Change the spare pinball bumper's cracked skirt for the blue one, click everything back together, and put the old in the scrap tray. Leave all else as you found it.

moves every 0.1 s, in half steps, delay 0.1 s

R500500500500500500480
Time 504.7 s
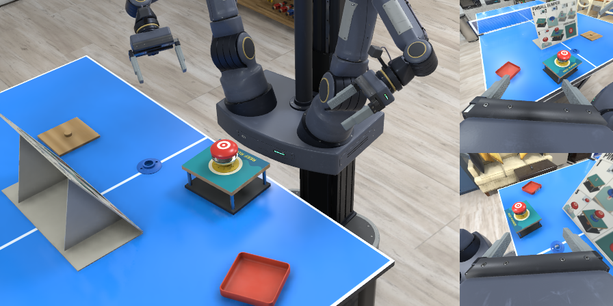C537 R438754670529558424406503467110e469701774 L546749604415549478484515598110e576695688

R509502491503498500500
R521508478507498503500
R539518458513496508500
R558528437518492512500
R566532424522490511500
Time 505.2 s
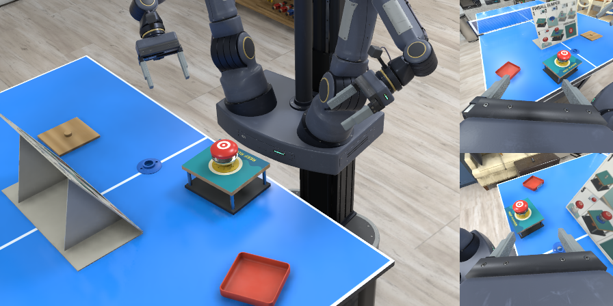C537 R446758661528566431407502463090e465699768 L546749604416549478484515597110e576695688

R568532423524490513500
R571534420524490513500 L501498502
R571532420524490513500
R571532423524490513500
R571532423524490513500
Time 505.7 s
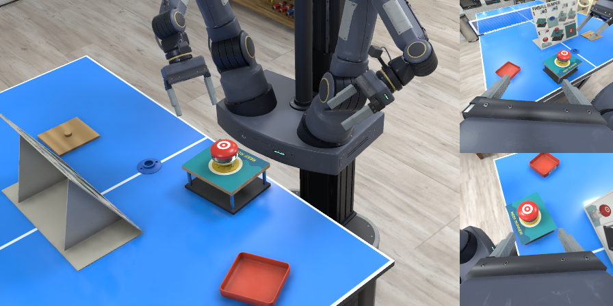C537 R465767639525583450411500455090e458697743 L546749604416549478484515597110e576695688

R565532429521490512500
R555530439517492510500
R539526455512494506500
R523518474508496504500
R510510490
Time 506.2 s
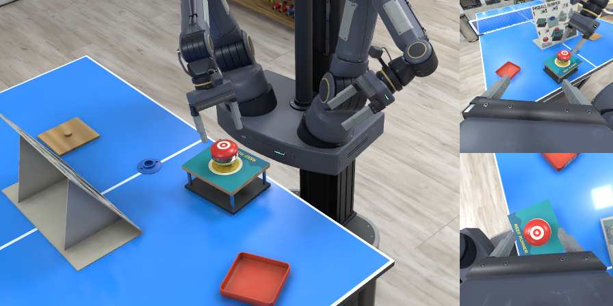C537 R478775624521592466414500449090e461698720 L546749604416549478484515598110e576695688

R504506499
R500504503500500500500
hold
hold
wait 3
R501498504
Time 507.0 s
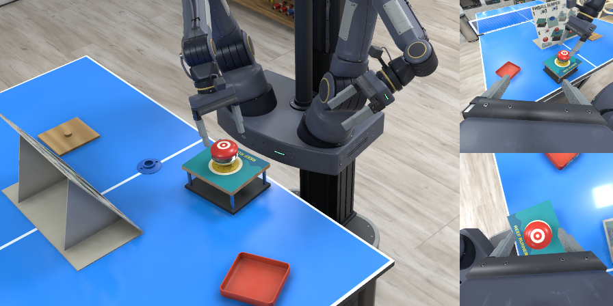C537 R478776624521592466414500449090e461699719 L546749604416549478484515598110e576695688

hold
hold
R500500503
R500514503
R500530503
R500538503
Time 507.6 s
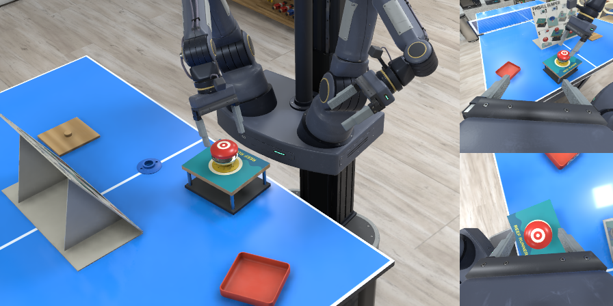C537 R478778624521592466414500449090e461699718 L546749604416549478484515598110e576695688

R500538503
R498530501
R500520503
R500508503
R500504503
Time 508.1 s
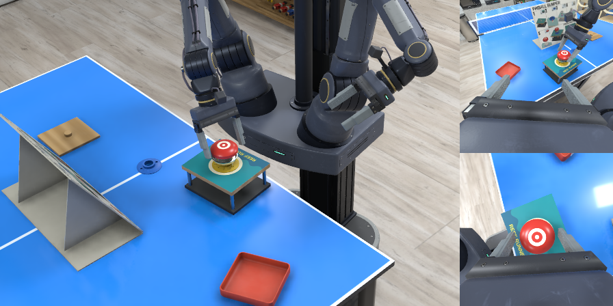C537 R478786624521592466414500449090e461700716 L546749604416549478484515598110e576695688

hold
hold
R501498502500500500460
R501498502500500500460
R500498503500500500460
R500498503500500500460
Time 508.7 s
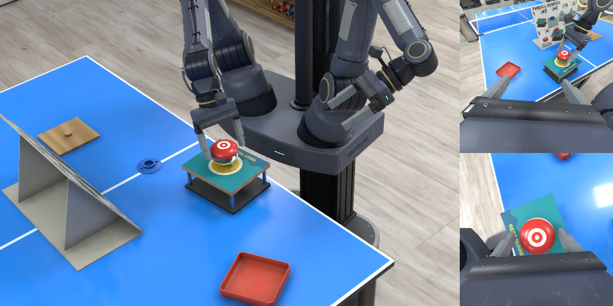C537 R478787624521592466414500449078e461700715 L546749604416549478484515598110e576695688

R501498502500500500460
R502498503500500500490
R502498503500500500490
R501498502500500500490
hold
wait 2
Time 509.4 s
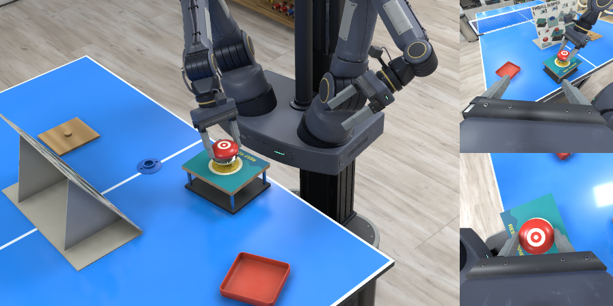C537 R478787624520592466414500449069e461700715 L546749604416549478484515598110e576695688

hold
L483504500500502497475
R501494504 L460510496501502492500
R501490504 L433516491504504485500
R502484503 L410520487505506479500
R502472503 L400524487504508478500
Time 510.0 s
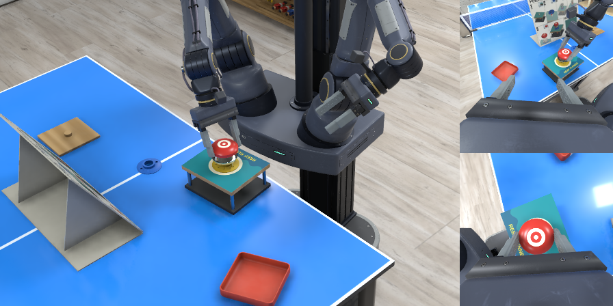C537 R478785624520592466414500449069e461700716 L533752601420558483488514598085e578695686

R500458503 L395526491505508477500
R490442502500504500500 L397528497505508477500
R477432502500510500500 L399528505504508475500
R446458504500514500500 L399530517506508474500
R417494504500514500500 L402532528506508474500
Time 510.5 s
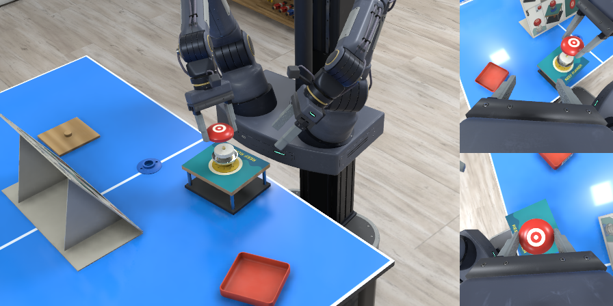C537 R472772624518592465411500454069e461698721 L505761601435576493500509600085e581695670

R402520503500514500500 L407532541506508474500
R402534503500514500500 L413532554504508475500
R403540505500514500500 L421532568504508475500
R404538506498512501500 L431530576504506478500
R405538504498512501500 L446528572503506480500
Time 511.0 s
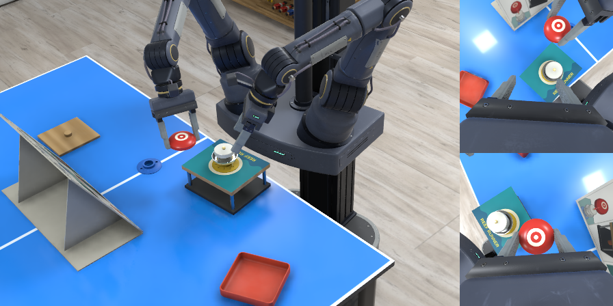C537 R446781625514592463406500466069e454701719 L482770616455589501509503600085e580701644

R407544504501512502500 L461528562504504485500
R417558504501512502500 L476524539503502490500
R432568504498510501500 L489516522501502494500
R456568504 L496510512
R480560502500502500500 L501506504
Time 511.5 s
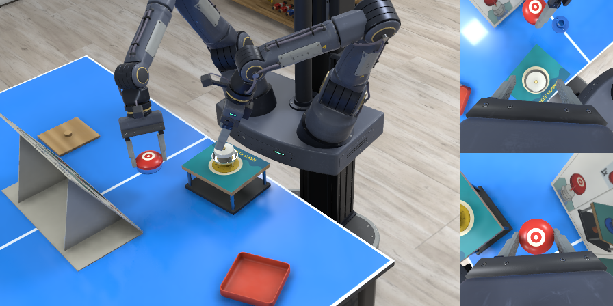C537 R425797625511592462403500474069e446707713 L475776625463593504512501599085e573703636

R494542502
R498524501
R501512502
R501506502
R501502502
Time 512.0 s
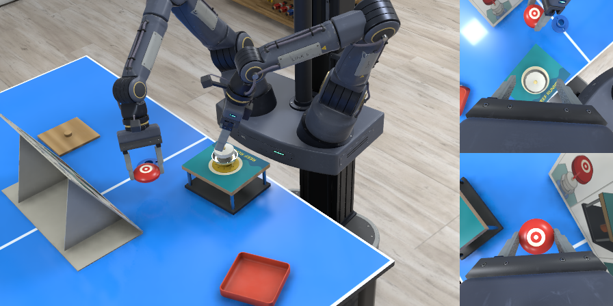C537 R424804625510592462403500474069e444709710 L476776625463593504512501599085e573703636

hold
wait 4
L502498503
hold
hold
hold
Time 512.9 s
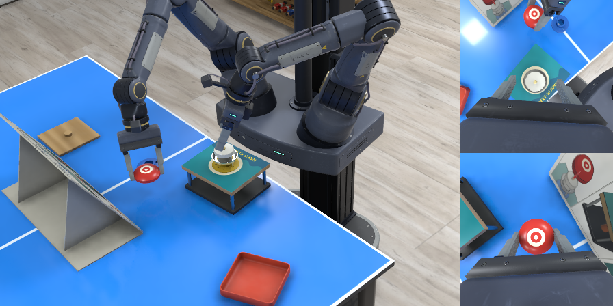C537 R424804625510592462403500474069e444709710 L476776625463593504512501599085e573703636

R503504500506500501500 L501514502e497508485
R501510502512500504500 L501532502
R502522499516500506500 L501540502
R500532500519500506500 L502542503
R501538502512500504500 L501532502500500500500
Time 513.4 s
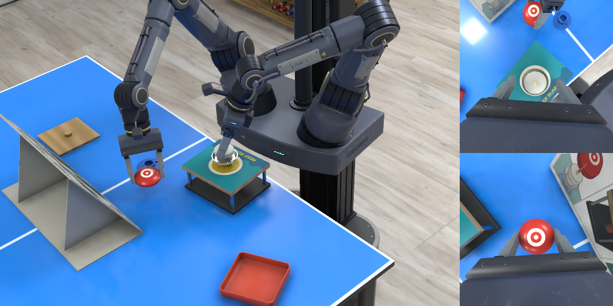C537 R424809625507596473403500474069e446712703 L476784625463593504512501599085e571705633

R501538502 L501518502
R501530502 L501510502
R501518502
R501510502
R501504502
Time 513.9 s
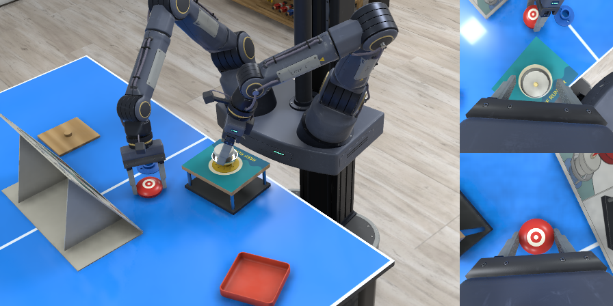C537 R424816625507596474403500474069e445714700 L476787625463593504511500599085e571706632

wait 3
R500498503500500500521 L501500502500500500460
L501500502500500500460
L500500503500500500460
L500498503
L501498502500500500460
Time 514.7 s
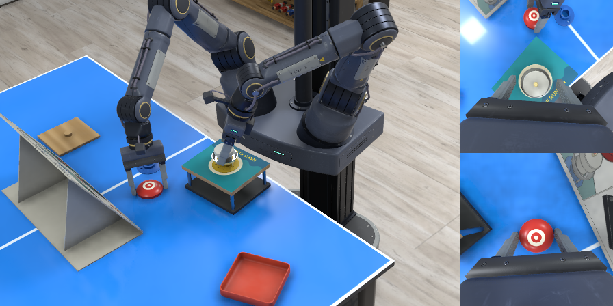C537 R424817625507596475403500474089e445714700 L476787625463593504511500599074e571706632

L501498502500500500460
L501498502500500500460
L501498502500500500490
L501498502500500500490
L501498502500500500490
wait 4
L502480503
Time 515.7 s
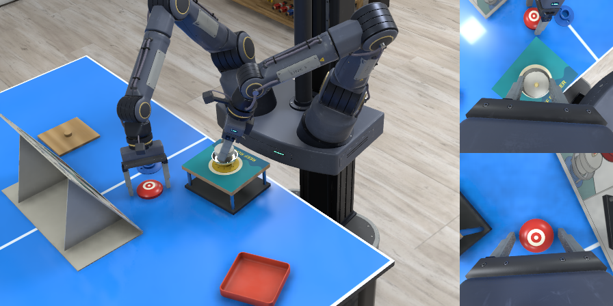C537 R424817625507596475403500474090e445714700 L476787625463593504511500599050e571706632

L501460502
L507436495500494500500
L515428482500488500500
L537456459500482500500
L555500436500480500500
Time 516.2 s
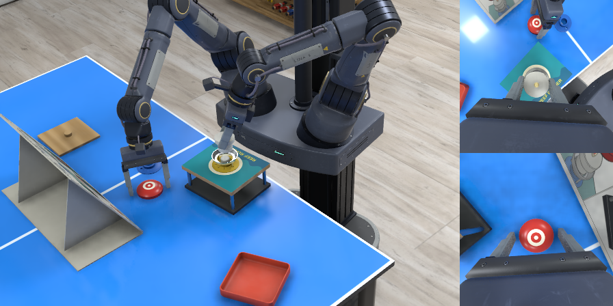C537 R424817625507596474403500474090e445714700 L478774622462593502505500600050e576702640

L565530425500482500500
L565542425500482500500e521502505
L566546424500482500500
L566550427499484498500
L559560434499486498500
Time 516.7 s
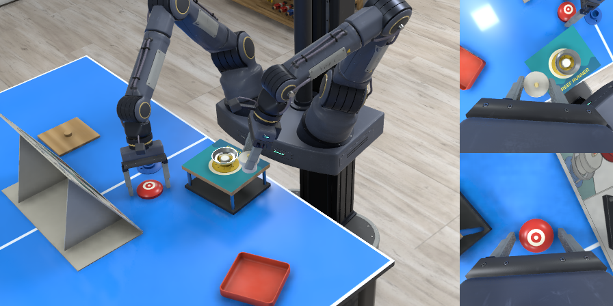C537 R424817625507596475403500474090e445714700 L495783602463593496488499599050e581702642

L552572441500486500500
L536574460498490501500
L519568479
L511552492499498498500
L504530499
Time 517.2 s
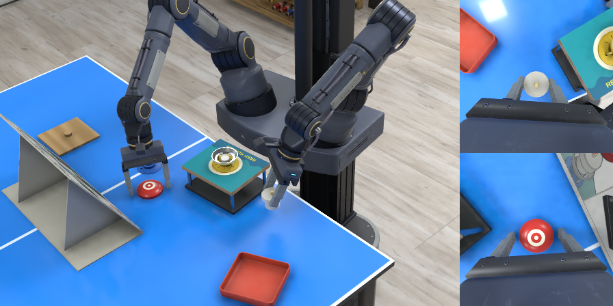C537 R424817625507596475403500474090e445714700 L505802590463593493480500598050e581707633

L501514502e502510486
L501508502
hold
hold
hold
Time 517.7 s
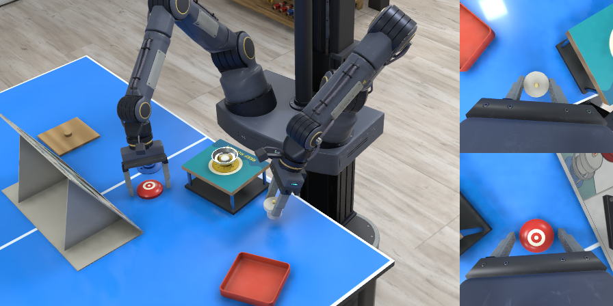C537 R424817625507596475403500474090e445714700 L506806590464593493479500598050e581708632

hold
L500510503
L500524503
L500526503
L501518502
L501508502
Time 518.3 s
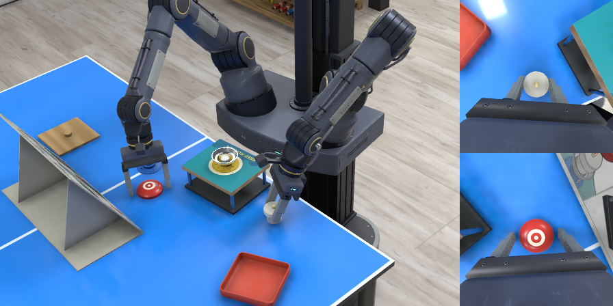C537 R424817625507596475403500474090e445714700 L506811590464593493479500598050e580710629

L500504503500500500520
hold
hold
hold
L501498502
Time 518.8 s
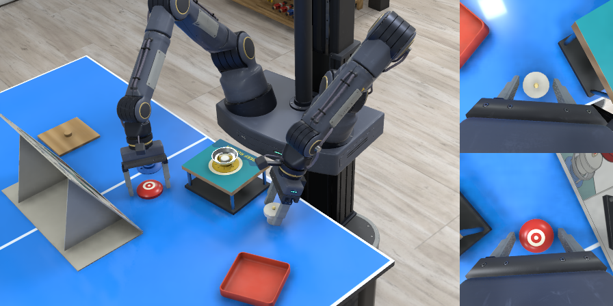C537 R424817625507596475403500474090e445714700 L505811590464593493479500598070e580710628

hold
hold
L501482502
L500462503498500501515
L499440506498504501500
L494424509500508500500
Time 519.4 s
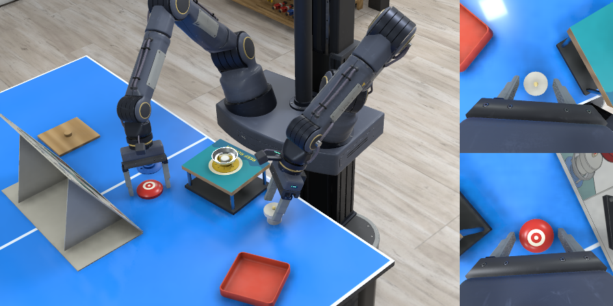C537 R424817625507596475403500474090e445714700 L505804590463593492480500598071e581707633

L480418527500512500500
L463424545500516500500
L449438563500518500500
L440452571500518500500e491496501
L438462575500516500500e489502491
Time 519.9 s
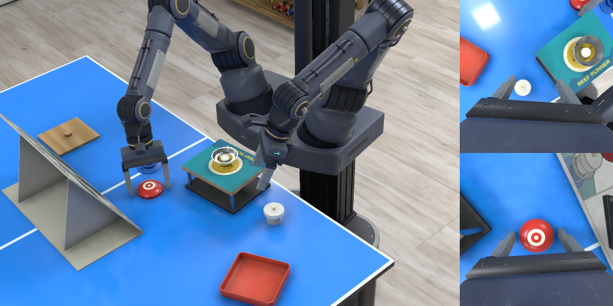C537 R424817625507596475403500474090e445714700 L495786603463593498495501600085e580703640

L438464575500516500500
L438462578500516500500
L440466574501516502500
L451490562501514502500
L465514544500510500500
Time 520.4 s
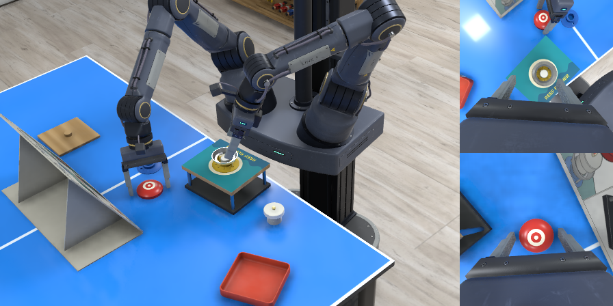C537 R424817625507596475403500474090e445714700 L478779622463593503509500600085e574704637

L483522524
L494518509
L500512503
L501506502
L501502502
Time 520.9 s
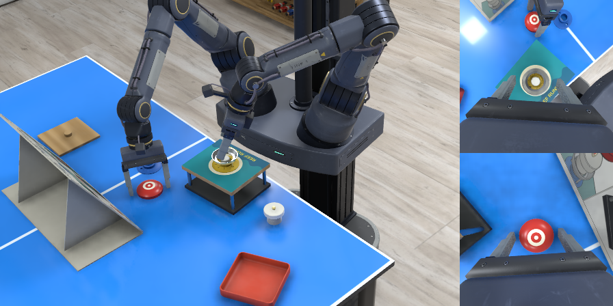C537 R424817625507596475403500474090e445714700 L476783625463593504511500599085e572705634

hold
hold
L501512502
L501526502
L501532502
L501528502e493512480
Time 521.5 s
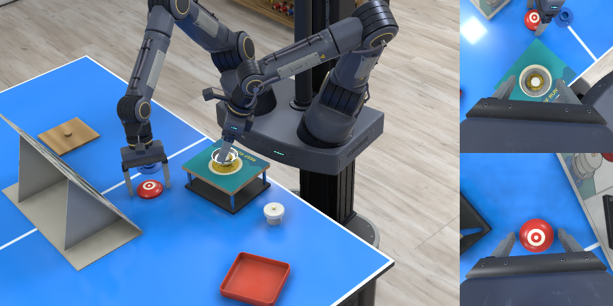C537 R424817625507596475403500474090e445714700 L476787625463593504511500599085e570705632

L501520502e495510482
L501512502e495506489
L501508502e497502495
L501504502
hold
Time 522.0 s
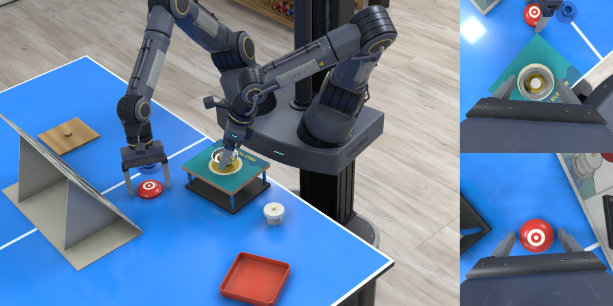C537 R424817625507596475403500474090e445714700 L476792625463593504511500599085e570707630

hold
L501498502500500500460
L501498502500500500460
L501500502500500500460
hold
L501498502500500500460
L501498502500500500490
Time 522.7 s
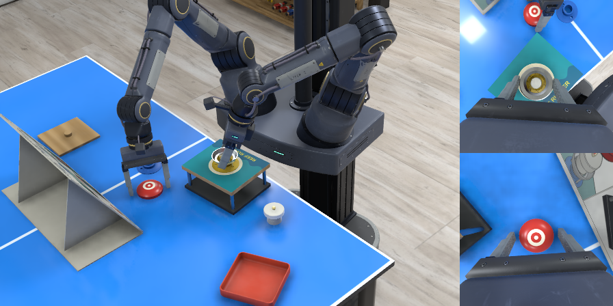C537 R424817625507596475403500474090e445714700 L476792625463593504511500599067e570707630

L500498503500500500490
L500498503500500500490
hold
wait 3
R501480502 L501482502
R503458500500500500462 L501464502
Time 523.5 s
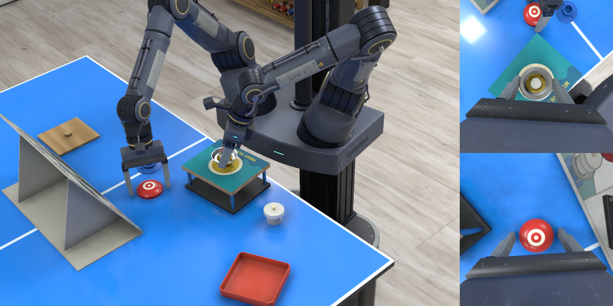C537 R424816625507596475403500474090e445714700 L476791625463593504511500599066e570706630

R506430501497496500500 L501446502
R514412500494490499500 L501432502
R533402499492486496500 L504426499500498500500
R556406500491486494500 L510430490500496500500
R578422499489484495500 L525450466500490500500
